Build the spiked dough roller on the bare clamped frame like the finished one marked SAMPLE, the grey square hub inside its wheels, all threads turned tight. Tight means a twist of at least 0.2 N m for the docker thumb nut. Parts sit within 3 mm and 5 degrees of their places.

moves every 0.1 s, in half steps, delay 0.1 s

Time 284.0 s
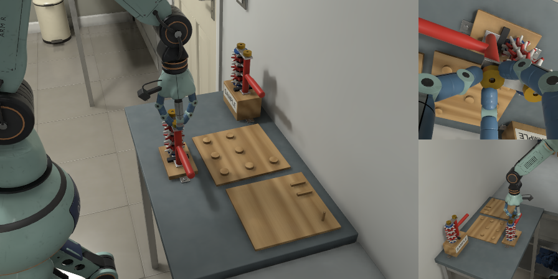C538 R481651466501600500485500599018t500485646i520510647m488508645e419531446

Rt501515492
Rt501515492i470498485m514486490
Rt501513494i474498488m513489492
Rt500505498i490498496m505495497
Rt500499500i501500500m499500500
Rt500497500i502501500m497501500
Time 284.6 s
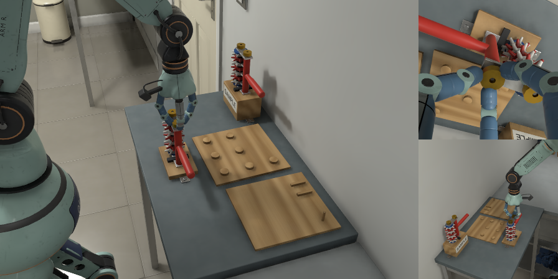C538 R481651466500600500483500599019t500485646i521510647m488508645e420531446

Rt500496500i503503500m496502500
R499500502500500500500t500484500i510508500m486508501
Rt500478500i515510499m483510501
R500500500t500484500i508506499m486508501
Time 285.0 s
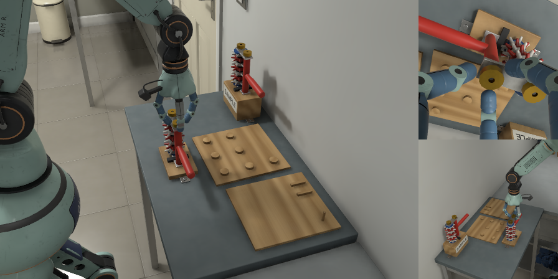C538 R481651466500600500483500599040t500473646i528515647m479513646e419531446

Rm492504500
Ri499500500
Rm498501500
R500486500
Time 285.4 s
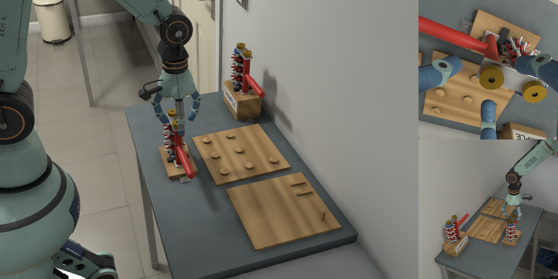C538 R481651466500600500483500599060t500462646i533519646m468518646e419531446

R500468500
R497446501
R492428502
R477420502
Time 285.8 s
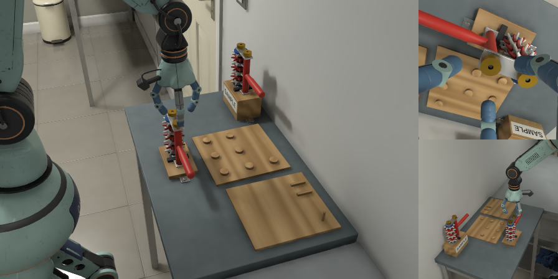C538 R481642466501600500484500599060t500462646i533519646m467519646e415529444

R464418506
R453422508
R447430509
R454444509
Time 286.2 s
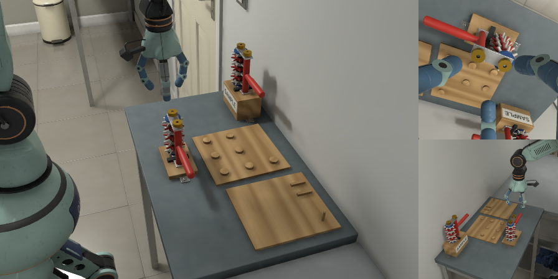C538 R473625467501600499484501599060t500462646i533519646m467519646e400527439

R465458507
R481476504
hold
R500500500
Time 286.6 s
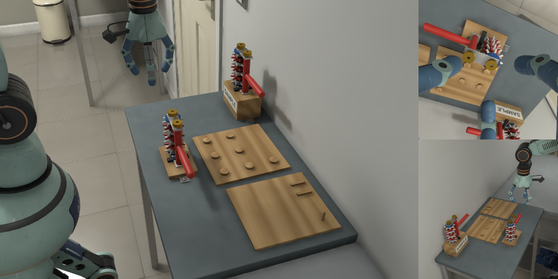C538 R466617469501600499484501599060t500462646i533519646m467519646e391526434

hold
hold
hold
hold
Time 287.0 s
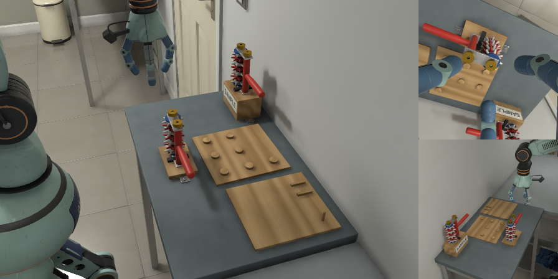C538 R466617469501600499484501599060t500462646i533519646m467519646e392526435

hold
hold
hold
hold
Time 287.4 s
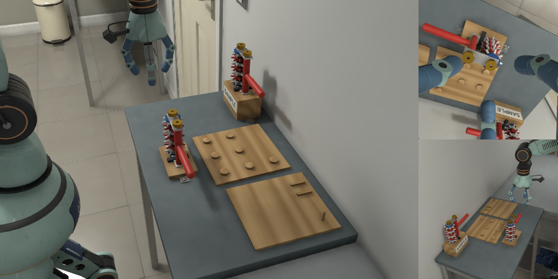C538 R466617469500600499484501599060t500462646i533519646m467519646e392526435

done
